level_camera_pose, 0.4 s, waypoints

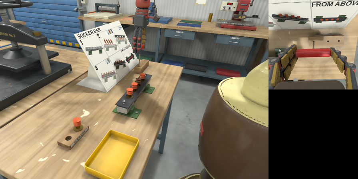R 41 292 918, -2 100 -1, 38 2 92, 89. Camera 445, 1 53 85, 100 -2 0
R510573480498600499538502592089

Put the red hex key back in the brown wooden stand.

R510574479498600499538502592076
